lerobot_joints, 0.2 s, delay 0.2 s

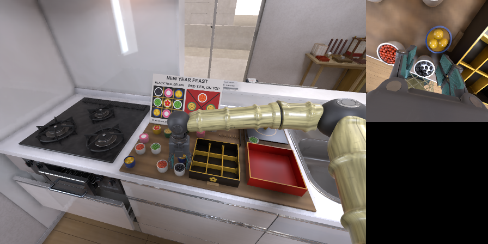R joints 95 23 79 113 90 80 86, 600 83 55, 0 0 -100, 8 -100 0, 58. Torso joints 641. Base. Camera 136 10 652, 78 10 -61, 13 -99 0
{"j1.pos": 95.0, "j2.pos": 22.5, "j3.pos": 78.6, "j4.pos": 113.1, "j5.pos": 90.4, "j6.pos": 79.7, "j7.pos": 85.6, "grip.pos": 52, "t1.pos": 640.7, "forward.pos": 0.0, "left.pos": 0.0, "turn_left.pos": 0.0}

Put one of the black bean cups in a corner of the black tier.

{"j1.pos": 95.0, "j2.pos": 22.6, "j3.pos": 78.6, "j4.pos": 113.1, "j5.pos": 90.5, "j6.pos": 79.7, "j7.pos": 85.5, "grip.pos": 43, "t1.pos": 640.7, "forward.pos": 0.1, "left.pos": 0.0, "turn_left.pos": 0.0}
